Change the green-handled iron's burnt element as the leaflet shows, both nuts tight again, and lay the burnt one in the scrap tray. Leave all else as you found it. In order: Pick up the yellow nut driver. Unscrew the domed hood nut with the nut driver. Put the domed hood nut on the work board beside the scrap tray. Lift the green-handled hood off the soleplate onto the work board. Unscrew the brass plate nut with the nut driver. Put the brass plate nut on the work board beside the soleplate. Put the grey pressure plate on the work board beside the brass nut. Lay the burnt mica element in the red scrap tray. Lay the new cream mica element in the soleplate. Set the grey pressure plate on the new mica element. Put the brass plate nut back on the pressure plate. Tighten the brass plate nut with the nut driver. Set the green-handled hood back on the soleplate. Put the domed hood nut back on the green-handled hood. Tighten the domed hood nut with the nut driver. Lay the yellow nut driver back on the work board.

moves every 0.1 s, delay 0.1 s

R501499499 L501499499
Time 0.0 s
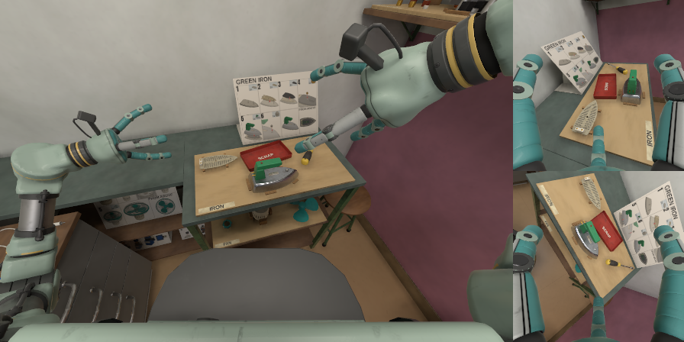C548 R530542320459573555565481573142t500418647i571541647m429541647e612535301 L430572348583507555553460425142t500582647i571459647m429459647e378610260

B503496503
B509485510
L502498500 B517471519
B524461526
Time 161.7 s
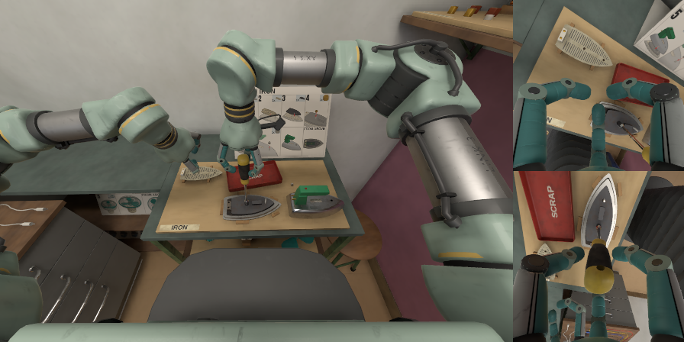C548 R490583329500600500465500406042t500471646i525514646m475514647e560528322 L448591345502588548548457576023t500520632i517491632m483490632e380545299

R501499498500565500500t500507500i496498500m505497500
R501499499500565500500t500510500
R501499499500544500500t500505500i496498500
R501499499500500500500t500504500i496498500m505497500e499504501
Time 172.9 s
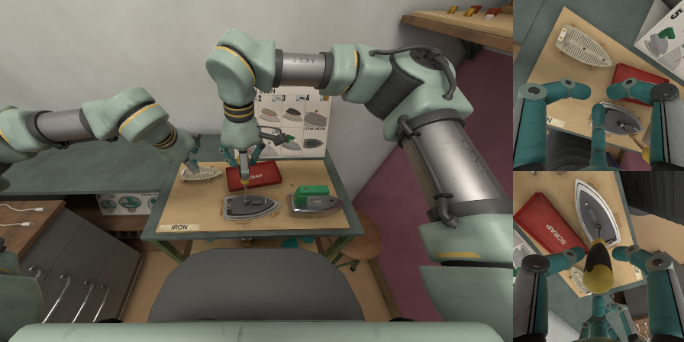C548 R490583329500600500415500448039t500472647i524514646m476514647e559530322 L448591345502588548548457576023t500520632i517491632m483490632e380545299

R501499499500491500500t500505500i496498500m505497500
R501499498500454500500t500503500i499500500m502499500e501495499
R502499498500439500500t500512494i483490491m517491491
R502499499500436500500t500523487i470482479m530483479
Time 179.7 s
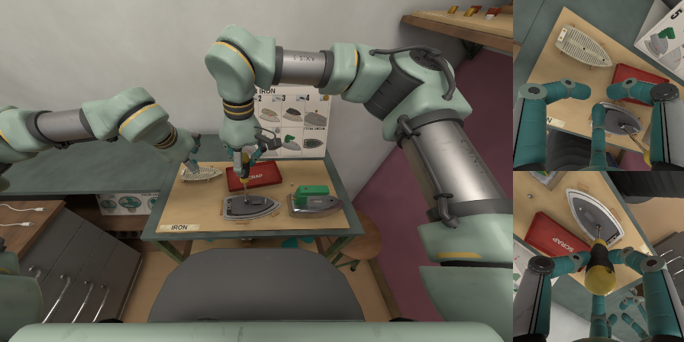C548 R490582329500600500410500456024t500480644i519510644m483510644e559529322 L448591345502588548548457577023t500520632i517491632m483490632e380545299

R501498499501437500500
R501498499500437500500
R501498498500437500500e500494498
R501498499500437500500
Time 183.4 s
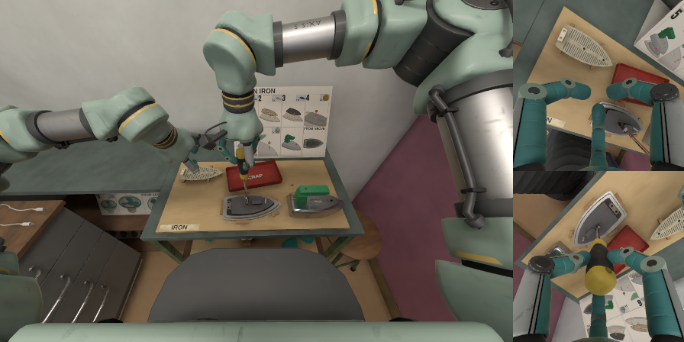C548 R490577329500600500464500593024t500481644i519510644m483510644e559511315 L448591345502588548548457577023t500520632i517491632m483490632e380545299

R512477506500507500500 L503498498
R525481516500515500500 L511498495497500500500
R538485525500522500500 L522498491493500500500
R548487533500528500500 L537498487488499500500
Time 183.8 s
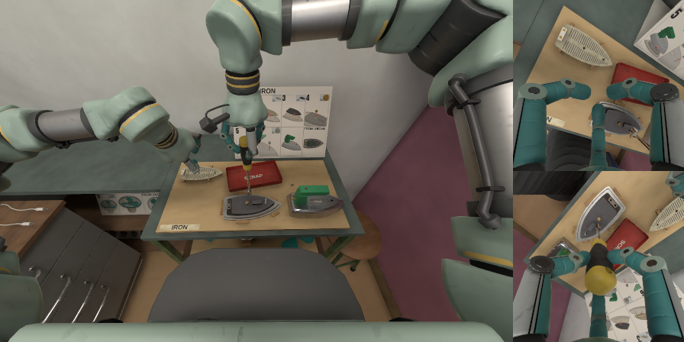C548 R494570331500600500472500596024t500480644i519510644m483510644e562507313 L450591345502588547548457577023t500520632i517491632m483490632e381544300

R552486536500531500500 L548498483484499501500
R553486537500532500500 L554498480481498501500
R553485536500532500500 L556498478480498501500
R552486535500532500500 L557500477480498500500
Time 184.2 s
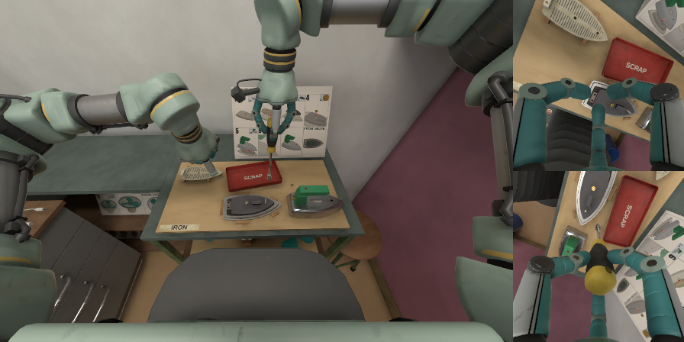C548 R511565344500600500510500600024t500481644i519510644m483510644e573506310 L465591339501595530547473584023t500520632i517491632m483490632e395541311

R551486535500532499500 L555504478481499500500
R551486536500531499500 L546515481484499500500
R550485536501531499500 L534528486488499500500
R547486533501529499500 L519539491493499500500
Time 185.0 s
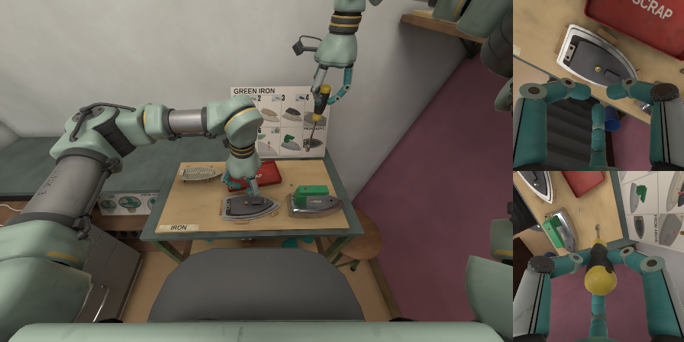C548 R546556370500600499575501566024t500481644i519510644m483510644e579506308 L489609328499600500544501590023t500520632i517491632m483490632e420554322

R504497501501503499500 L499527499e498525497
L499515499e498515498
Le499506499
hold
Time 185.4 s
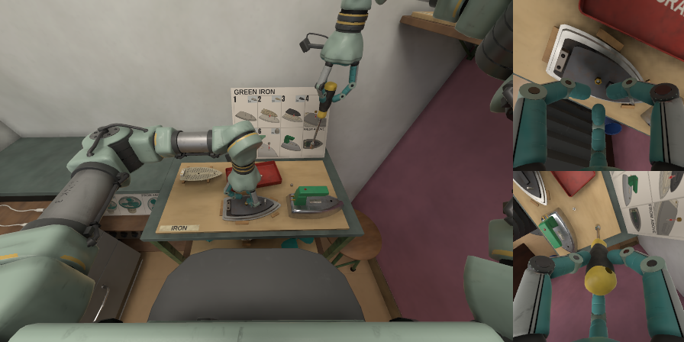C548 R549556372500600500579500561024t500481644i518511644m483510644e579507308 L489622328500600500544500590023t500520632i517491632m483490632e420564321

hold
hold
hold
hold
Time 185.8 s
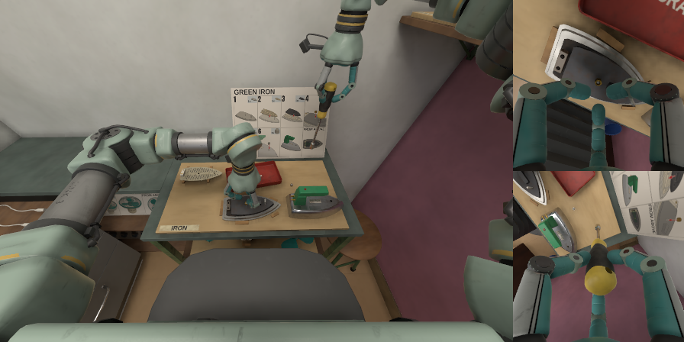C548 R549557372500600500579500561024t500481644i518511644m483510644e579507308 L489622328500600500544500590023t500520632i517491632m483490632e420564321

R498498498 L499498499
L498498499
hold
R498499498
hold
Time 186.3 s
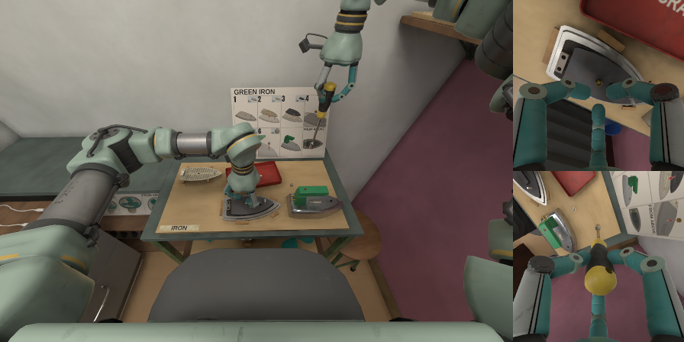C548 R549556372500600500579500561024t500481644i518511644m483510644e579507308 L489622328500600500544500590023t500520632i517491632m483490632e419564321

hold
hold
L500506498
L501513497500500499500
L500518497
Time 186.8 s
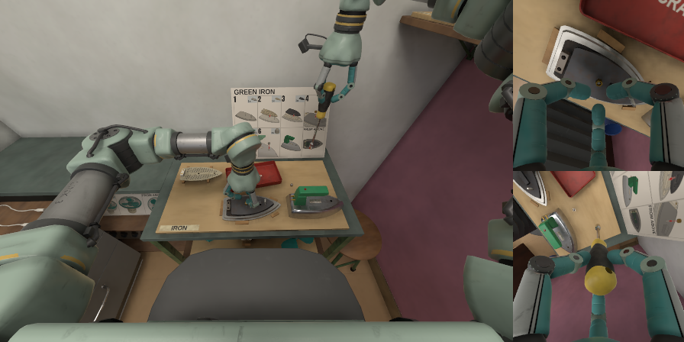C548 R549557372500600500579500561024t500481644i518511644m483510644e579507308 L489622328500600500544500590023t500520632i517491632m483490632e419564321

L500518498
L499516499
L500514498
L500508499
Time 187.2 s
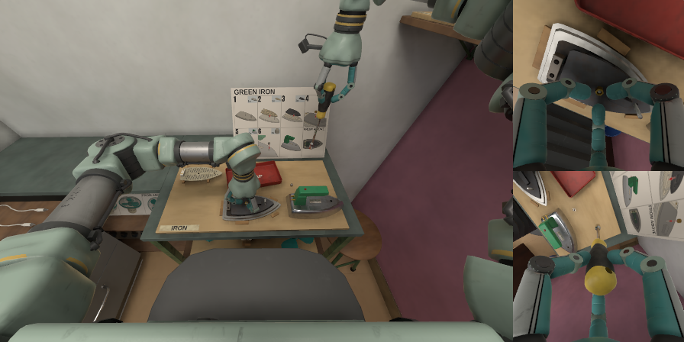C548 R549557372500600500579500561024t500481644i518511644m483510644e579507308 L489629328500600500544500590023t500520632i517491632m483490632e419569320

hold
Rt500522488i463482470m535484474
Lt500495500i497502500m504502500
Li496502500
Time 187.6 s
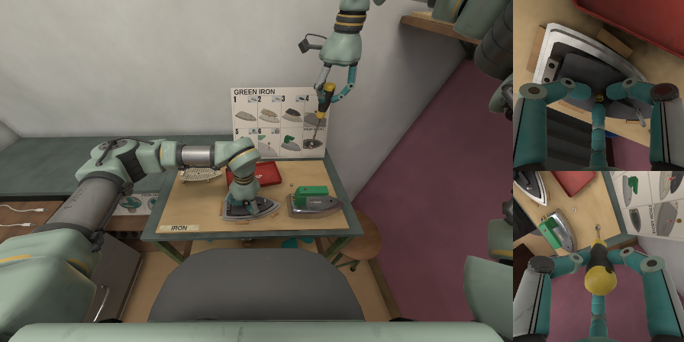C548 R549557372500600500579500561024t500480644i519510644m483510644e579507308 L489632328500600500544500590023t500520632i517491632m483490633e419571320

Lt500495500i496502500m504502500
Lt500496500i496502500m504503500
Lt500496500i496502500m504503500
Lt500496500i496502500m504503500
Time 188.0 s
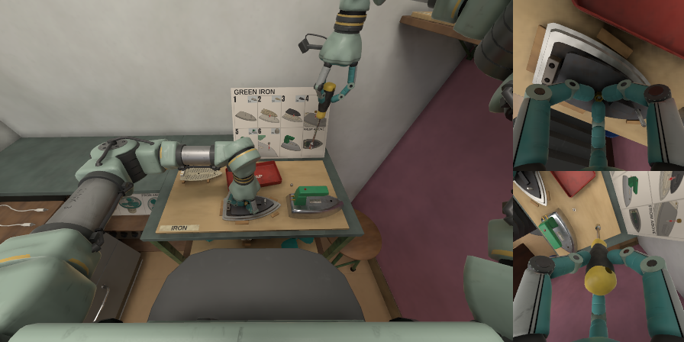C548 R549557372500600500579500561024t500480644i519510644m483510644e579507308 L489632328500600500544500590012t500513633i512493633m488493633e419571320

Lt500501500i496503500m505502500
Li500500499m502501500
Lt500498498i497502497m503501497
Lt500494497i496502496m504502496
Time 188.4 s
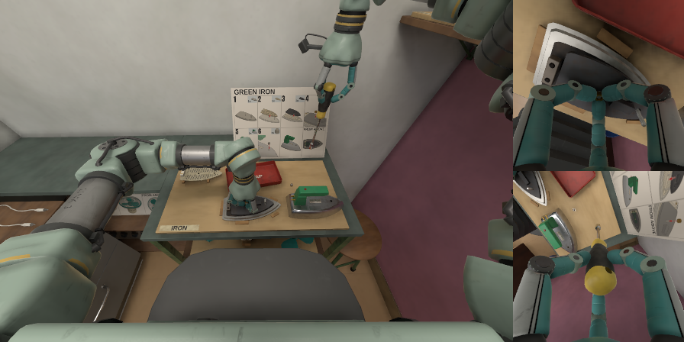C548 R549557372500600500579500561024t500480644i519510644m483510644e579507308 L489632328500600500544500590008t500514633i510494633m491495634e419571320

R500498498
hold
Lt500497499i496503498
hold
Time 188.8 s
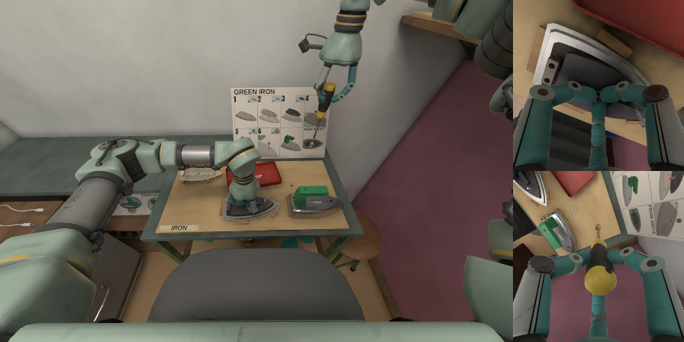C548 R549556372500600500579500561024t500480644i519510644m483510644e579507308 L489632328500600500544500590006t500511632i510494632m491495632e419571320

Lt500497498m503503497
hold
hold
L500493499
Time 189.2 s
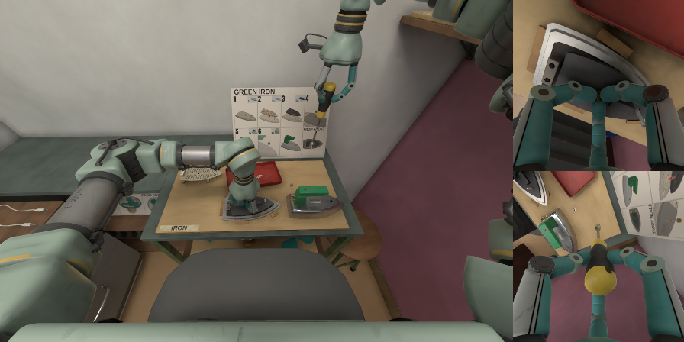C548 R549556372500600500579500561024t500480644i519510644m483510644e579507308 L489632328500600500544500590006t500512632i510494632m491495632e419571320

L498486499499500500500
L492479497
L483478496500501500500
L465484493500502500500
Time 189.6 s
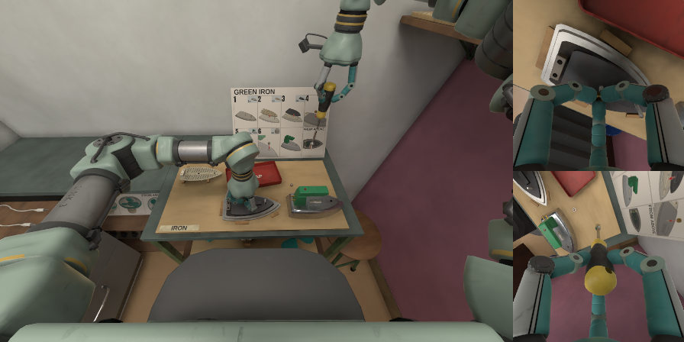C548 R549556372500600500579500561024t500480644i519510644m483510644e579507308 L488627327500600499545500590006t500512632i510494632m491495632e418568320

L449492490
L438498487500502500500
L437500486500502500500
L442506488500503501500
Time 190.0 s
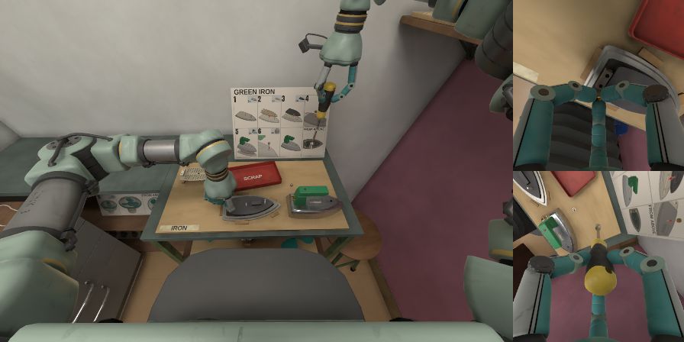C548 R549556372500600500579500561024t500480644i519510644m483510644e579507308 L469624324501600500547500588006t500512632i510494632m491495632e403565315

Ri462482469 L450512490
L468522493
L485528496
L497528498
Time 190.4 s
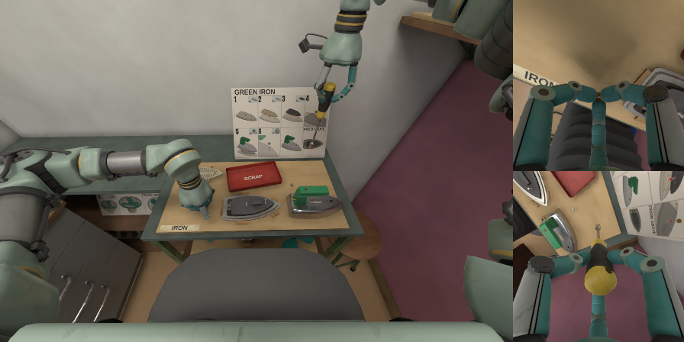C548 R549556372500600500579500561024t500480644i518511644m483510644e579507309 L453630321500600500549500587006t500512632i510494632m491495632e386565304

L500521499
L501511499
L501504499
hold
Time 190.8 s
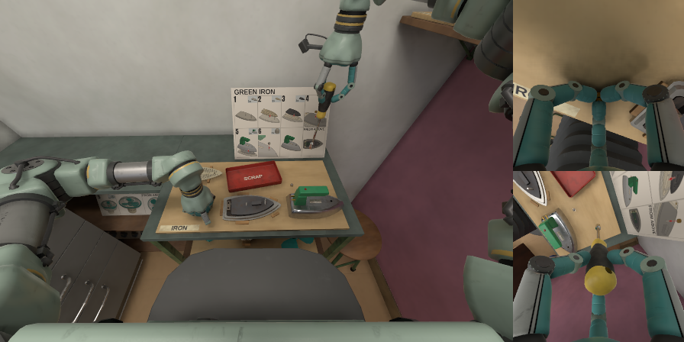C548 R549557372500600500579500561024t500480644i518511644m483510644e579507308 L453638321500600499549501587006t500512632i510494632m491495632e386570302

hold
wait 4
Rt500521489i462482468m536484473 L501498499
hold
Lm503502499
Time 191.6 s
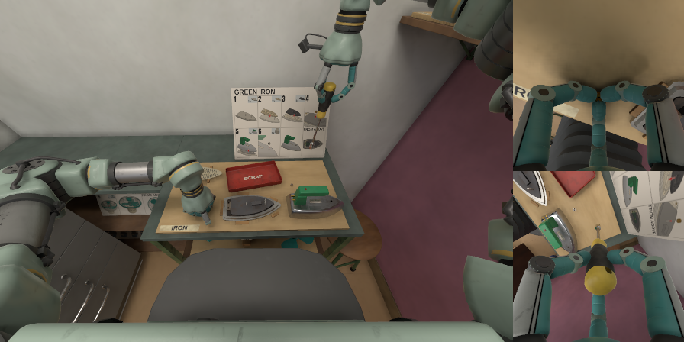C548 R549556372500600500579500561024t500480644i518510644m483510644e579507308 L453638321500600499549501587006t500512632i510494632m491495632e386570303

hold
hold
Lt500498499i499502499m502501499
Lt500501500i500501500m500500499
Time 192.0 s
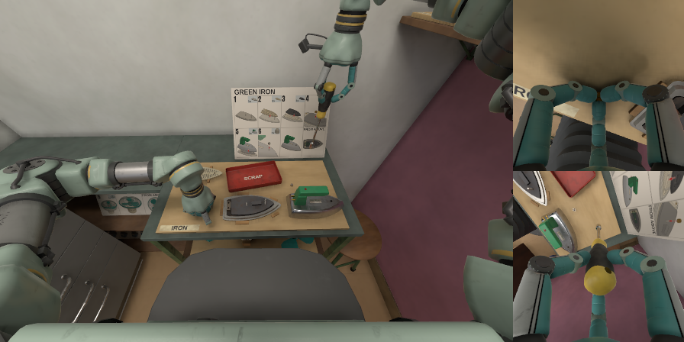C548 R549556372500600500579500561024t500480644i518510644m483510644e579507308 L453638321500600499549501587006t500512632i509494632m491495633e386570303

Lt500502500i501499500m499499499
Lt500503500i502498500m498499499
Lt500503500i504498500m497498500
Lt500504500i504498500m496498500
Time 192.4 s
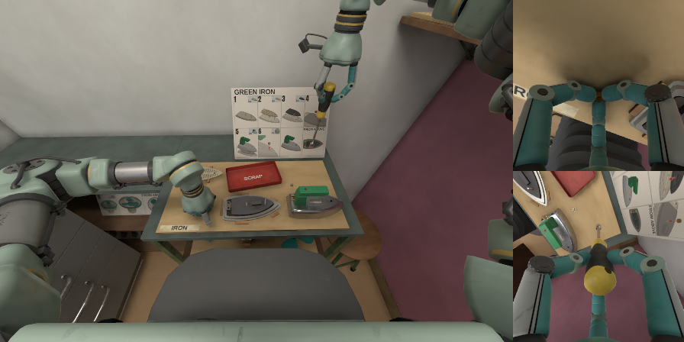C548 R549556372500600500579500561024t500480644i518510644m483510644e579507308 L453638321500600499549501587010t500514633i511493633m490494632e386570303

Lt500502500m496498500
Lt500501500i502499500m497498500
hold
hold
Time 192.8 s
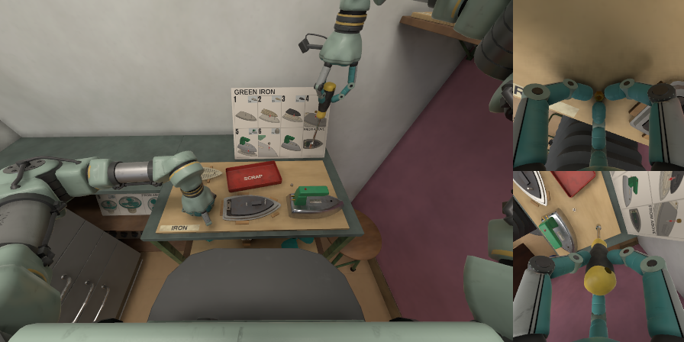C548 R549556372500600500579500561024t500480644i518510644m483510644e579507308 L453638321500600499549501587018t500517633i515491633m485492632e386570303

L500493499
L500483499
L502470499
L505458499500498500500
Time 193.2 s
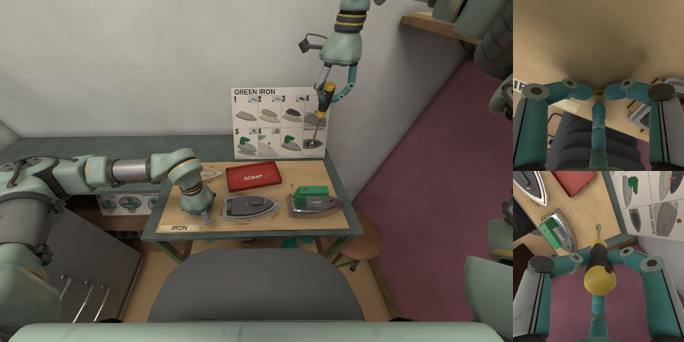C548 R549556372500600500579500561024t500480644i518510644m483510644e579507308 L453634321500600500549501587019t500517633i515491633m485491632e386569303

L517457501500494500500t500508500i507496500m493496500
L534466503500488500500t500511500i509495500m491495500
L549480504500483500500m492495500
L556491506500479500500
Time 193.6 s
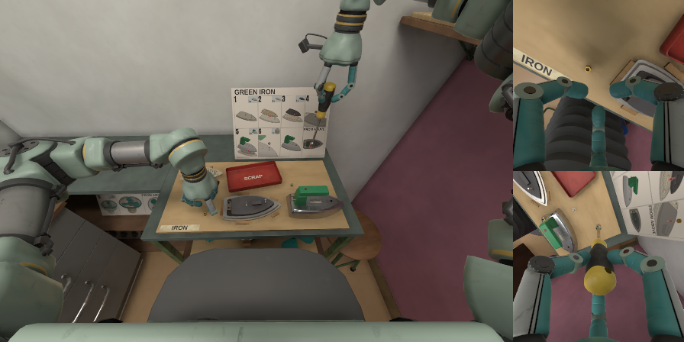C548 R549556372500600500579500561024t500480644i518510644m483510644e579507309 L461621322500600500540500592034t500526633i521488633m478488632e390562308

L558496506500478500500
L559498506500478500500
L556498505500479499500
L551499504501481499500
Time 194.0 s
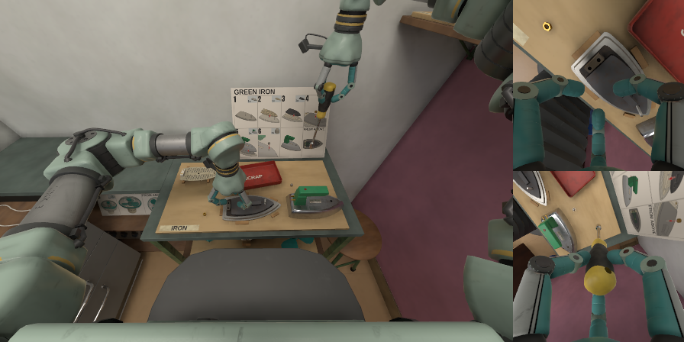C548 R549557372500600500579500561024t500480644i518510644m483510644e579507308 L482619325500600499513501599040t500528633i524486633m476486632e410564318

L539502503501485499500
L526505502501490500500
L512506501
L504504499500498500500
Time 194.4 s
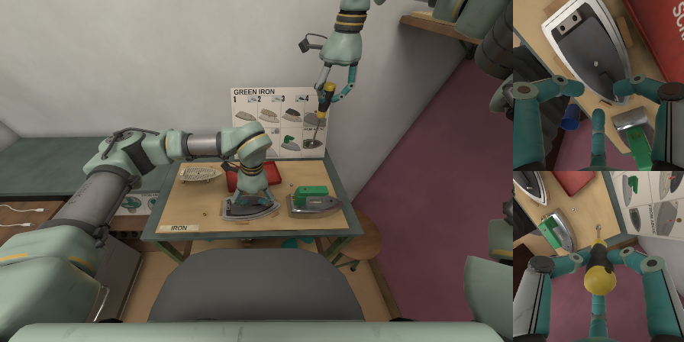C548 R549556372500600500579500561024t500480644i518510644m483510644e579507308 L496621326500600500495500600040t500528633i524486633m476486632e425567322

hold
hold
hold
hold
hold
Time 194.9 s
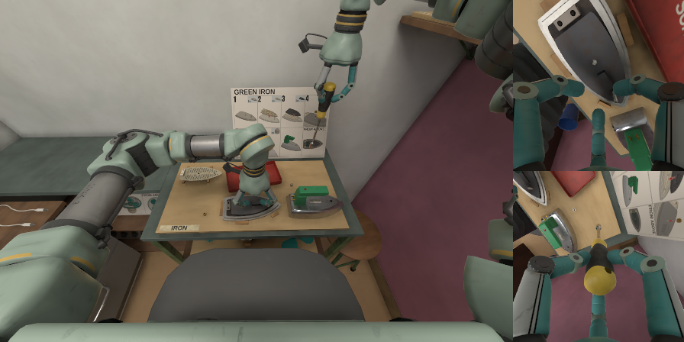C548 R549556372500600500579500561024t500480644i518510644m483510644e579507308 L496621326500600500494500600040t500528633i524486633m476486632e427568322

hold
L498499499
hold
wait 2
L499506499500499500500e500509499
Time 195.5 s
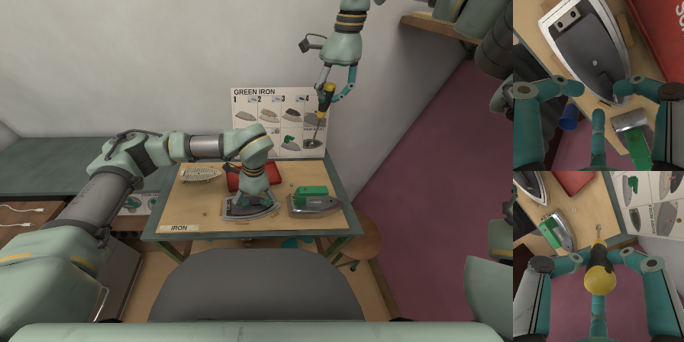C548 R549556372500600500579500561024t500480644i518510644m483510644e579507308 L496622326500600500494500600040t500528633i524486633m476486632e426568322

L500514499500498500500e499517497
L500520499e499520496
L500520499501498500500e499517496
L499519499501499500500e499513497
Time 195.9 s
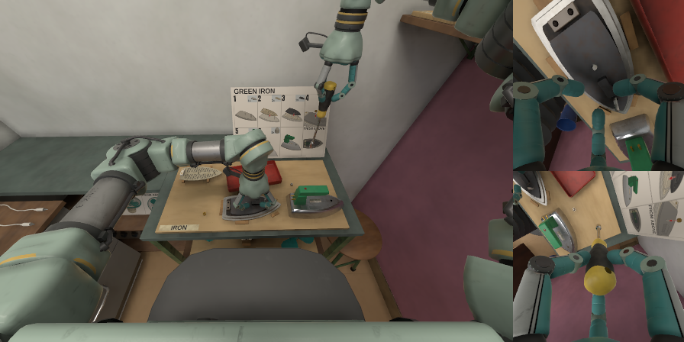C548 R549556372500600500579500561024t500480644i518510644m483510644e579507308 L496626326500600500492500600040t500528633i524486633m476486632e426572321

L499516498
L499509499
hold
hold
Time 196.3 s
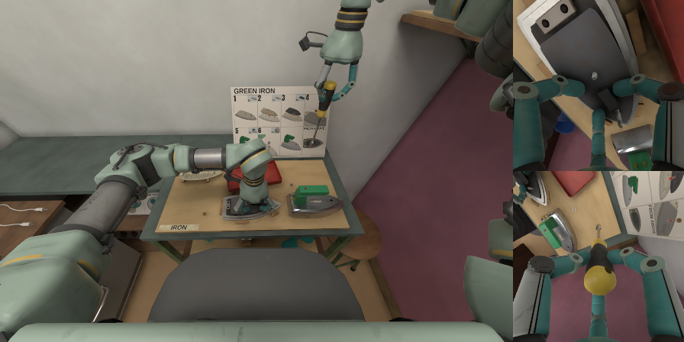C548 R549555372500600500579500561024t500480644i518510644m483510644e578506308 L496632326500600500491500600040t500528633i524486632m476486632e426576321

Lt500494500i497502500m503502500
R499499498 Li496502500m504502500
Lt500495500i496502500
Lt500502500i496502500m504502500
Li496502500m504502500
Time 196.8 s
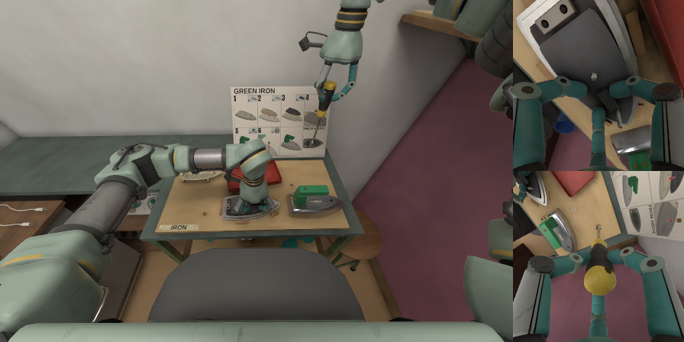C548 R549556372500600500579500561024t500480644i518510644m483510644e578506308 L496632326500600500491500600032t500523633i521488632m479488632e426576321

Lt500502500i496502500m504502500
Li496502500m504502500
Li496502500m504502500
Rt500520489i462483467 Li496502500m504503500
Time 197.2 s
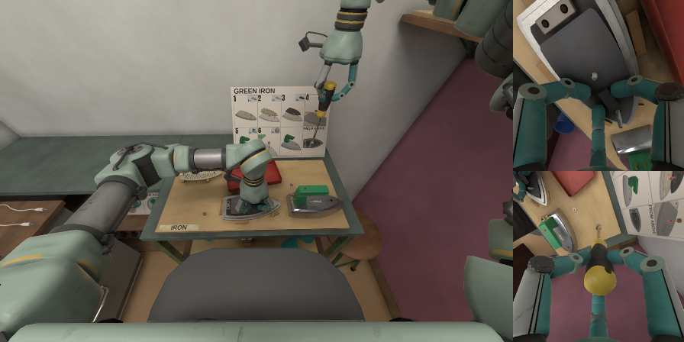C548 R549556372500600500579500561024t500480644i518510644m483510644e578506308 L496632326500600500491500600027t500525632i516490632m483490632e426576321

Li496503500m504503500
Li496503500m504503500
Li496503500m504502500
Ri463483469 Li496502500m504502500
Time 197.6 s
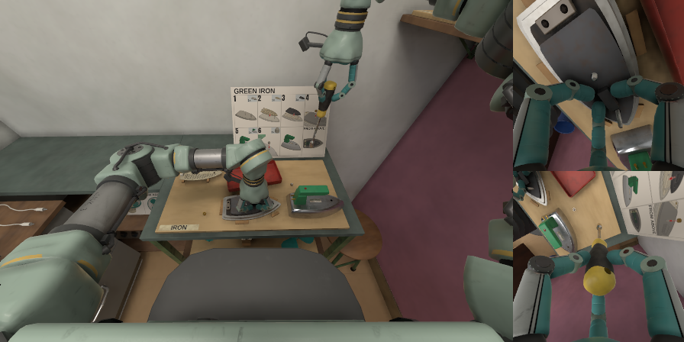C548 R549556372500600500579500561024t500480644i518510644m483510644e579506308 L496632326500600500491500600019t500525632i512493632m488493632e426576321

Li496502500m504502500
Li496502500m504502500
Li496502500m504502500
Li496502500m504502500
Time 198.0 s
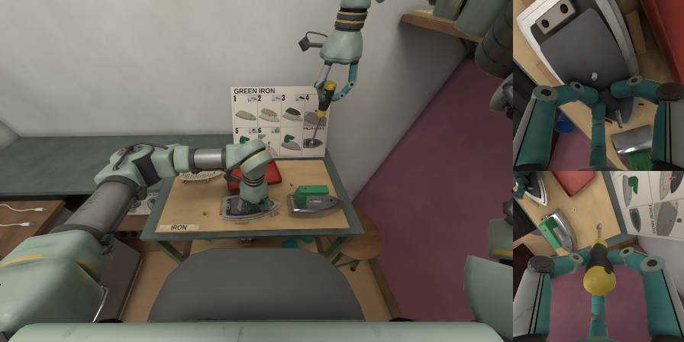C548 R549556372500600500579500561024t500480644i518510644m483510644e579506308 L496632326500600500491500600013t500525632i507496632m492495632e426576321

Lt500492498i495503496m505503496
Lt500484493i485508486m515508486
Lt500478487i477513475m522513475
Lt500478485i476514472m524514472
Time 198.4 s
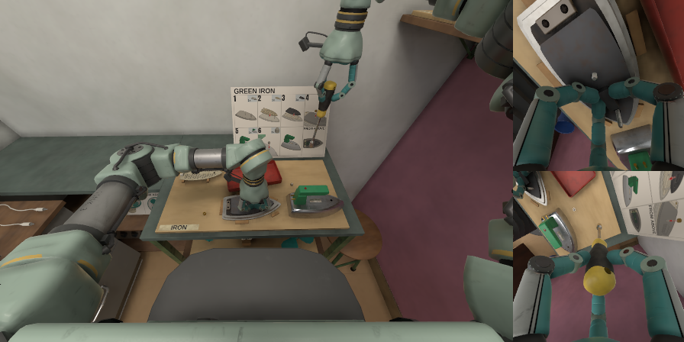C548 R549556372500600500579500561024t500480644i518510644m483510644e578507308 L496632326500600500491500600008t500522632i505496632m494496632e426576321

Lt500478485i476515473
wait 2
Lm524515474
hold
L500498498
L500495498
L500490498m524515473
L500484498
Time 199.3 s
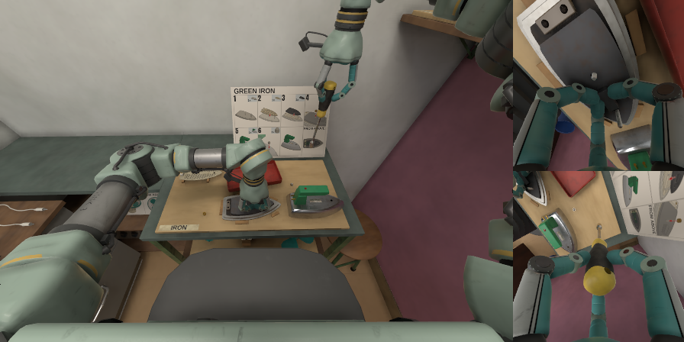C548 R549556372500600500579500561024t500480644i518510644m483510644e579506308 L496631326500600500491500600007t500521632i505496633m495496632e426575320

L500481498
L500479498
L500478499
Rt500520490i462483468m537484472 L500479499
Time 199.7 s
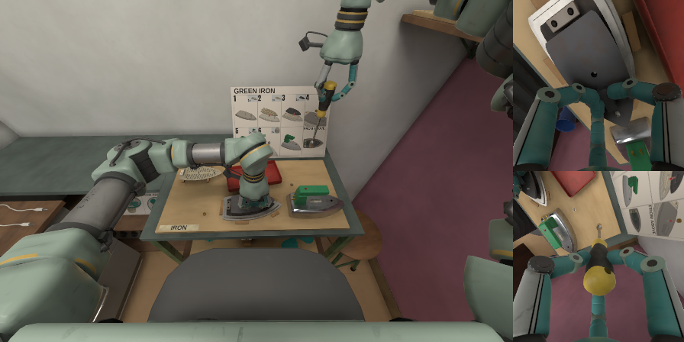C548 R549556372500600500579500561024t500480644i518510644m483510644e579506308 L496626326500600500491500600007t500520633i505495633m495495633e426572321

L499481499
hold
L499493499
hold
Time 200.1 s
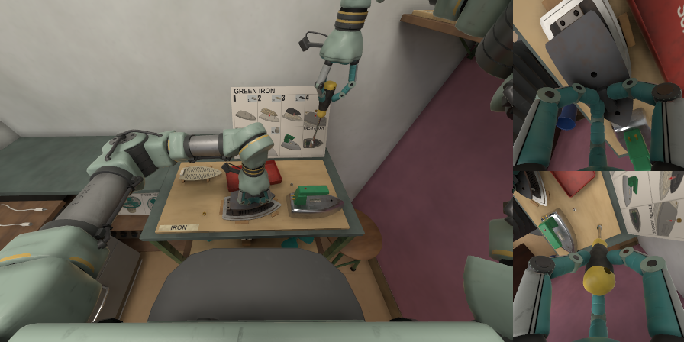C548 R549556372500600500579500561024t500480644i518510644m483510644e579506308 L496620326500600500492500600007t500520633i505495633m495495633e426568322

hold
L494490500500498501500
L486485502500496501500
L469485507499492502500
L454492510497489503500
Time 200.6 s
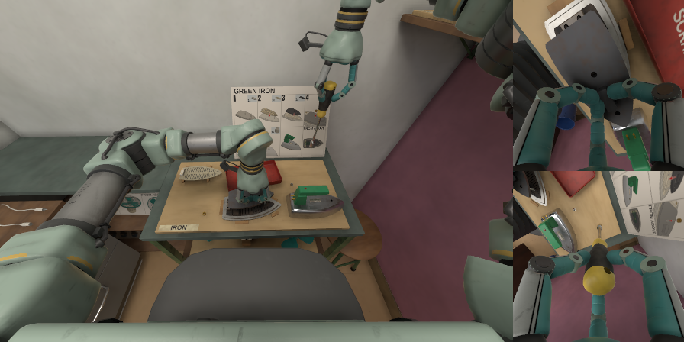C548 R549556372500600500579500561024t500480644i518510644m483510644e578506308 L494618326500600500489500599007t500520633i505495633m495495633e425566322

L442496512496487503500
L439497513497486503500
L438497513497486503500
L440498513497486504500
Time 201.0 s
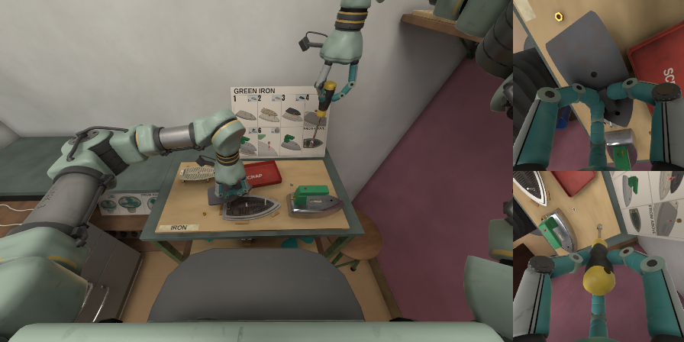C548 R549556372500600500579500561024t500480644i518510644m483510644e579506308 L475617331497600495474504597007t500520633i505495633m495495633e409564318

L446504511497487503500
L456511509497489503500
L472522505498493502500e487517489
L486530502e496523493
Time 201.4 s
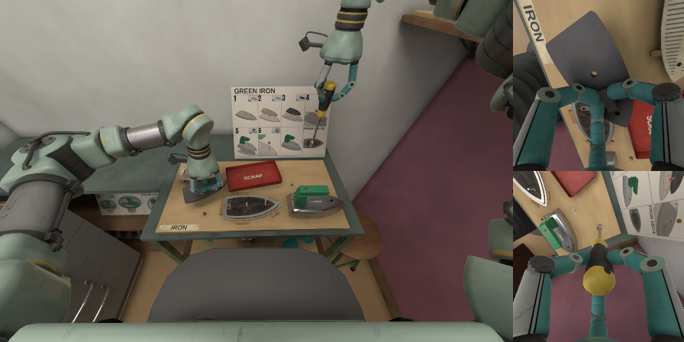C548 R549555372500600500579500561024t500480644i518510644m483510644e579506308 L455619336495599491458506591007t500520633i505495633m495495633e395563311

L496530500500499501500e501522496
L500525499e502515498
L501517499
L501513498
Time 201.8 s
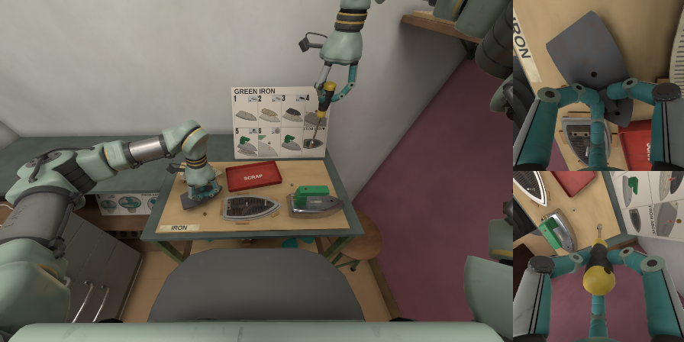C548 R549556372500600500579500561024t500480644i518510644m483510644e579507308 L451630337494599489455507589007t500520633i505495633m495495633e394571308

L501506499
hold
hold
hold
